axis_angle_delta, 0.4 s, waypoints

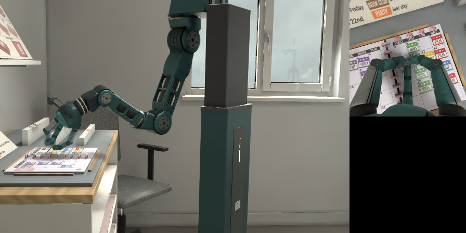R 332 459 924, 54 20 -82, -10 -95 -30, 16, tips 0 -17 151, 13 8 151, -14 8 151. Base. Camera -799 1478 1205, 52 -84 -12, -85 -53 2

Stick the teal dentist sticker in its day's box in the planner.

position: -0.2 -0.1 -1.4; rotation: -0.53 0.85 0.00 10.0; gripper: 1.6; thumb: 0.0 0.0 0.0; index: 0.1 0.0 0.0; middle: 0.0 0.0 0.0
base: -0.1 0.0 0.0
